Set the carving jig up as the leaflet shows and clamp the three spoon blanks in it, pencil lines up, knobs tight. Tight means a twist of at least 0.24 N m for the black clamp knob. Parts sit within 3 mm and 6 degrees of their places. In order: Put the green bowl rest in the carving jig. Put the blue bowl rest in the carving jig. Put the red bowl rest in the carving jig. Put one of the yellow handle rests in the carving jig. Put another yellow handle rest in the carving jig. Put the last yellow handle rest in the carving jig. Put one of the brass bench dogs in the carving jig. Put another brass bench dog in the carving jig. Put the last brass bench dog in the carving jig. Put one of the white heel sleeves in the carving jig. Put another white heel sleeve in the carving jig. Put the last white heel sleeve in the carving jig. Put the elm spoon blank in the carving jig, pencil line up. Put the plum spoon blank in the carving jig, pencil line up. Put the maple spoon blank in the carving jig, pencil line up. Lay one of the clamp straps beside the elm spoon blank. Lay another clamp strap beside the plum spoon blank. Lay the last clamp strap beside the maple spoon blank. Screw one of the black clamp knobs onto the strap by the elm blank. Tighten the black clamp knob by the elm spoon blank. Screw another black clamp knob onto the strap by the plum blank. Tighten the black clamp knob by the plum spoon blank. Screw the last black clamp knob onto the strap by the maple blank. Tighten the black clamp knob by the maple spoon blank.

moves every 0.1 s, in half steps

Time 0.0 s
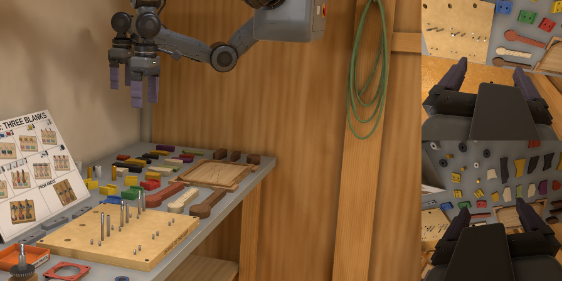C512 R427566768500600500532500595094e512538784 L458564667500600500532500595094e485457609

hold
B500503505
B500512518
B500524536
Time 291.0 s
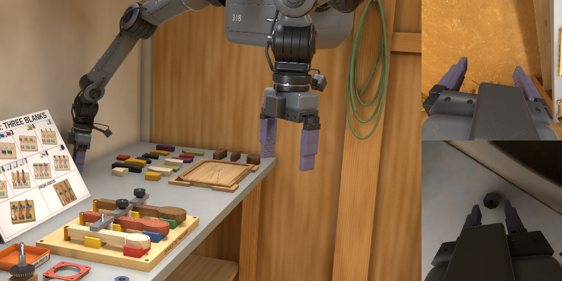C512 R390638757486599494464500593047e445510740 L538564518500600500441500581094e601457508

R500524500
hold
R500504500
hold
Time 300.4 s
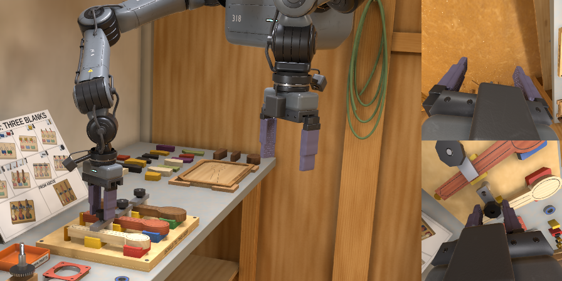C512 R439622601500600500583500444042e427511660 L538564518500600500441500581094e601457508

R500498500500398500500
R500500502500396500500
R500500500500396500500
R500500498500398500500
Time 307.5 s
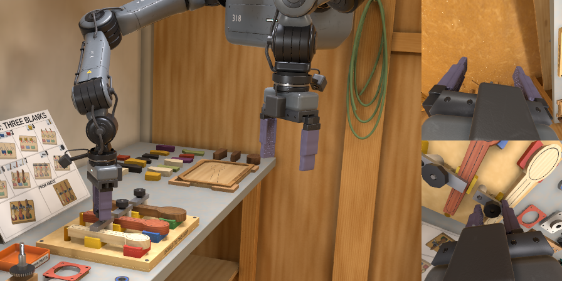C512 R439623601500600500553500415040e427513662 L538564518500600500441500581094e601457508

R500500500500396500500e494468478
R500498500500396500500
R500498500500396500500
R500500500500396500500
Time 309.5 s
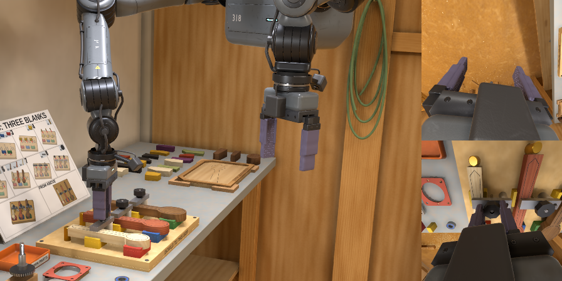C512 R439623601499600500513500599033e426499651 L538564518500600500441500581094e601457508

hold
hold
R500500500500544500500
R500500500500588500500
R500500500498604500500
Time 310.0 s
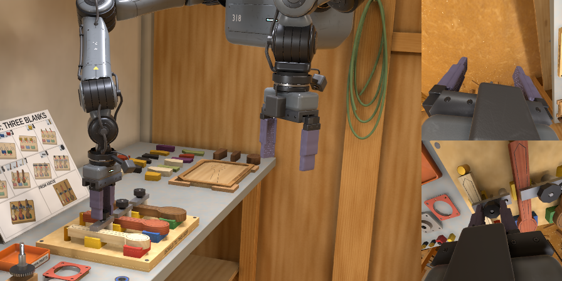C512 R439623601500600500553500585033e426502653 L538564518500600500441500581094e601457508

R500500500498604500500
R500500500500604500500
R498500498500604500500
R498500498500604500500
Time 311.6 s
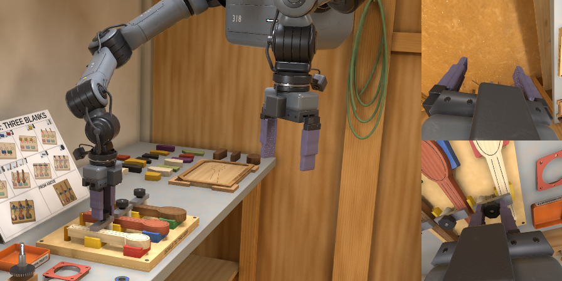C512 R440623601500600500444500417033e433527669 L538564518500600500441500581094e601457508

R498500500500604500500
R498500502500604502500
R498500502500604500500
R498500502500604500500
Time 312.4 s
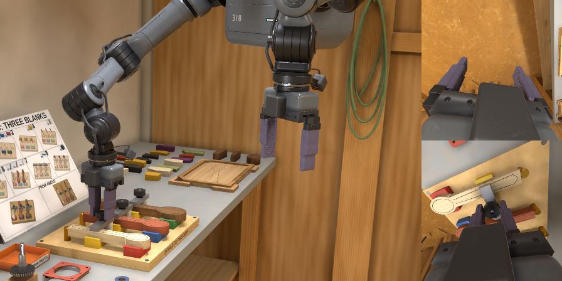C512 R439623601500600500413500549033e439535672 L538564518500600500441500581094e601457508

R500500502500596500514
R500500502500560500508
hold
R500500500500502500500
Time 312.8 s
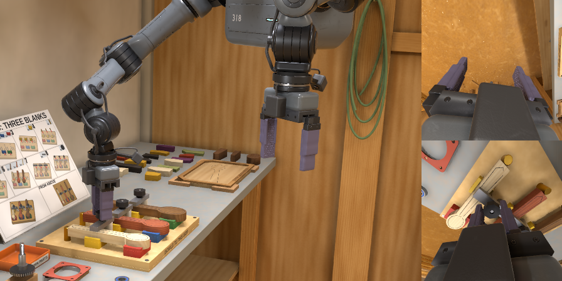C512 R439623601500600500444500583040e440536672 L538564518500600500441500581094e601457508

R500500500
hold
hold
R500500500500500500500
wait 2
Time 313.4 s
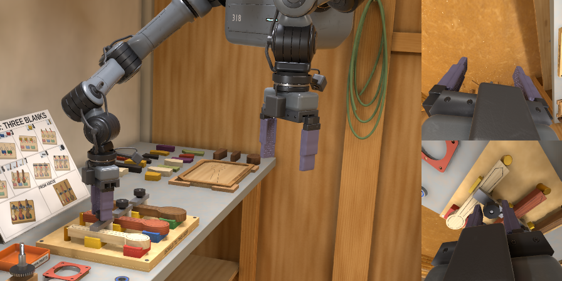C512 R439623601500600500444500583041e439536672 L538564518500600500441500581094e601457508

R502500500500456500500
R502500500500412500500e481476492
R498498500500396500500
R498498500500396500500
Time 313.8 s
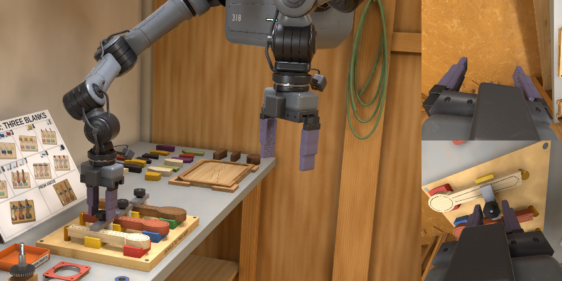C512 R439623601500600500406500534041e436532671 L538564518500600500441500581094e601457508

R500500500500396500500
R500500500500396500500
R500500500500396500500
R500500500500396500500
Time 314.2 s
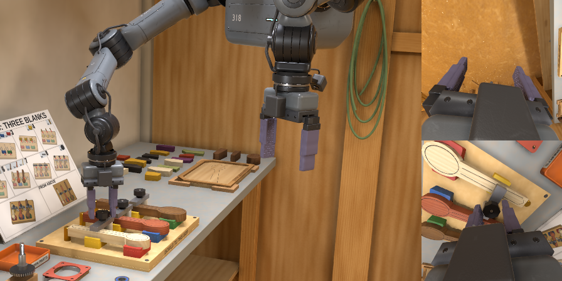C512 R439623601500600500410500457041e433527670 L538564518500600500441500581094e601457508

R500500500500396500500
R500500500500396500500e485472485
R500500500500396500500
R500498500500396500500
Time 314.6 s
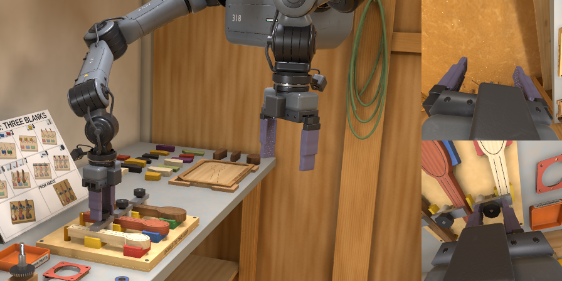C512 R439623601500600500467500406041e430522667 L538564518500600500441500581094e601457508

R500500500500396500500
R500500500500396500500
R500500500500396500500e489468482
R500500500500396500500
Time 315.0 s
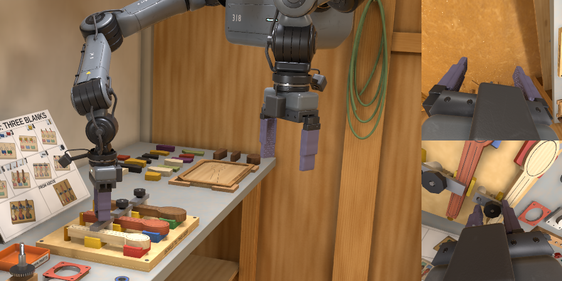C512 R439623601500600500545500411041e428516663 L538564518500600500441500581094e601457508

R500498498500396500500
R500500500500396500500
R500500500500396500500
R500500500500398500500
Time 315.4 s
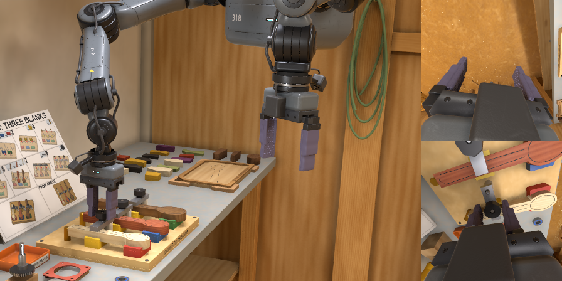C512 R439623601500600500595500469041e427510659 L538564518500600500441500581094e601457508

R500498500500398500500
R500500500500396500500
R500500500500396500500
R500500500500396500500e500488490
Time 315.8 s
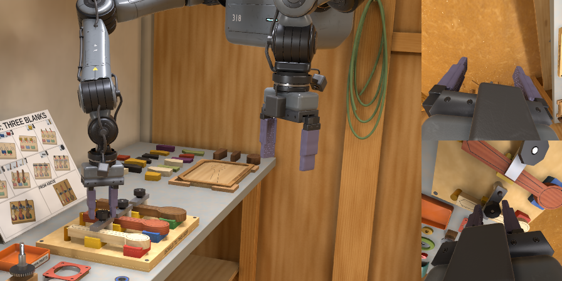C512 R439623601499600500593501537041e426503654 L538564518500600500441500581094e601457508

R500498500500396500500e498494500
R500500502500396500500
R500500500500396500500
R500500498500404500500
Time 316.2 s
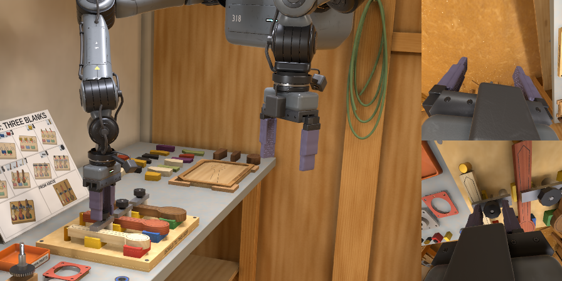C512 R439623601499600500530501595041e426500652 L538564518500600500441500581094e601457508

R500500500502440500500
hold
R500500500500498500500
R500500500500500500460
hold
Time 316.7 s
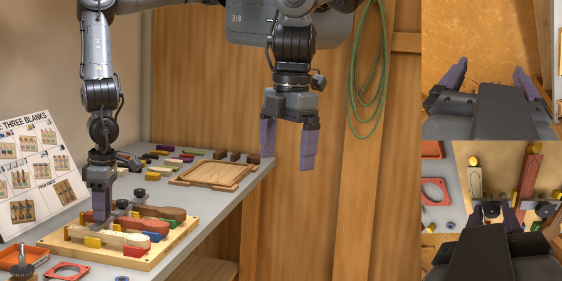C512 R439623601499600500513500599041e427498649 L538564518500600500441500581094e601457508

hold
hold
hold
hold
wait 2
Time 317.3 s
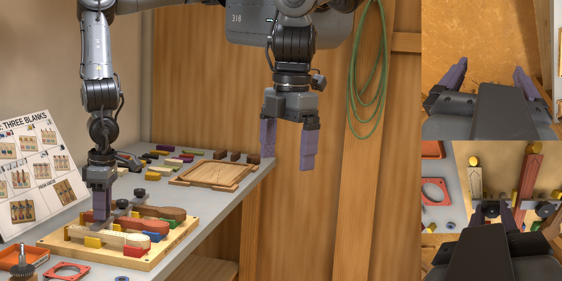C512 R439623601499600500513500599033e427498649 L538564518500600500441500581094e601457508

R500500500498544500500
R500500500498588500500
R500500500498604500500
R500500500498604500500
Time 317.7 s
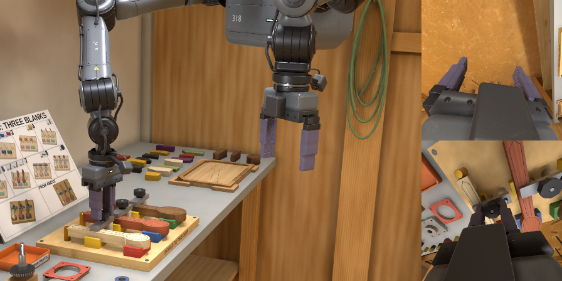C512 R439623601499600500561500579033e426502653 L538564518500600500441500581094e601457508

R500500498498604500500
R498500498498604500500
R498500498498604500500
R498500498500604500500
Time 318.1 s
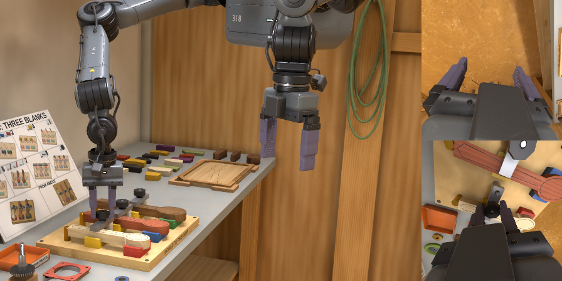C512 R439623601500600500599500512033e426509659 L538564518500600500441500581094e601457508

R498500498500604502500
R498500498500604502500
R498500498500604502500
R498500498500604502500
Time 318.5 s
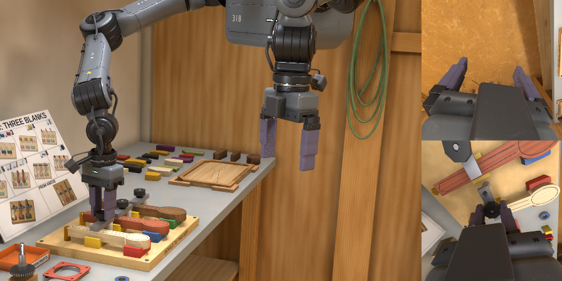C512 R440623601500600500578500438033e428516663 L538564518500600500441500581094e601457508

R496500499500604502500
R496500499500604502500
R496500499500606502500
R496500499500604502500
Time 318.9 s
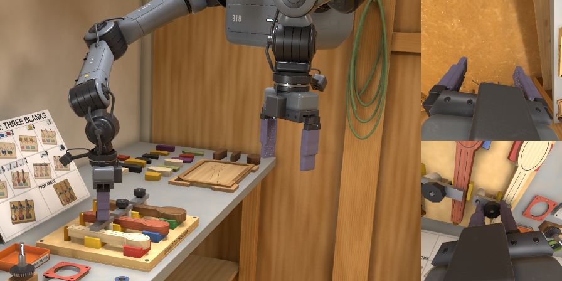C512 R440623601500600500510500401033e431522667 L538564518500600500441500581094e601457508

R496500499500604502500
R496500499500604500500e510518510
R496500499500604500500
R496500501500604502500
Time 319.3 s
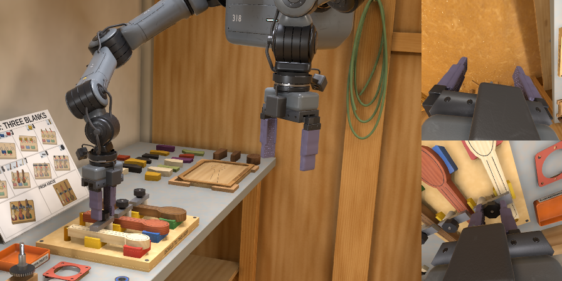C512 R440623601500600500436500423033e433527669 L538564518500600500441500581094e601457508

R498500502500604502500
R498500502500604500500
R498500502500604500500
R498500502500604500500
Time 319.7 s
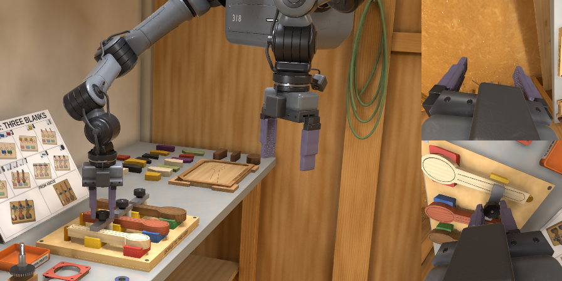C512 R439623601500600500400500491033e437533671 L538564518500600500441500581094e601457508

R498500502500604500500
R498500502500604500500e507508503
R500500502500604500500e502502500
R500500502500596500514e496496499
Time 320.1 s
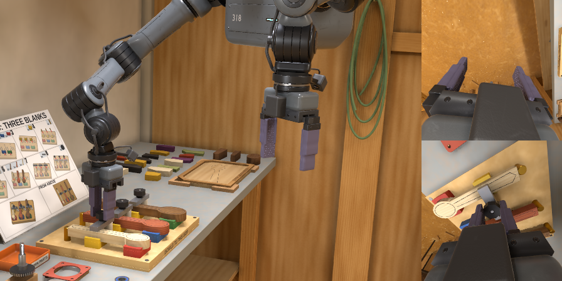C512 R439623601500600500424500565033e439535672 L538564518500600500441500581094e601457508

R500500502500560500507
hold
R500500500500502500500
hold
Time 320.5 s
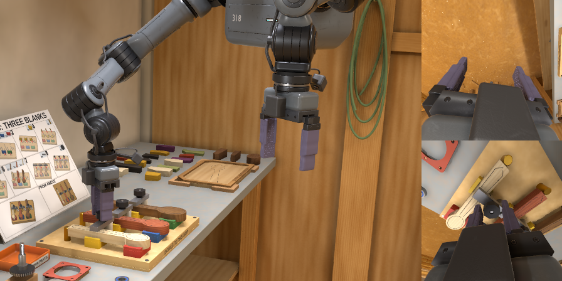C512 R439623601500600500444500583046e439535672 L538564518500600500441500581094e601457508

hold
hold
hold
R500500500500454500500
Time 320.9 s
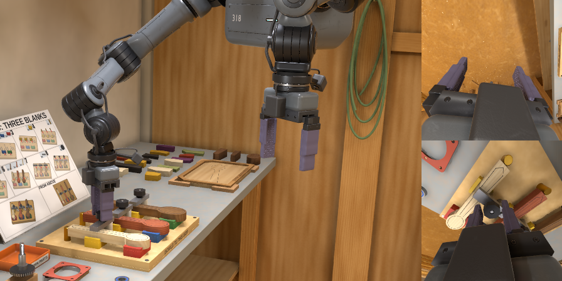C512 R439623601500600500444500583040e439535672 L538564518500600500441500581094e601457508

R500500500500408500500e481476494
R500500500500392500500
R500500500500390500500
R500500500500390500500
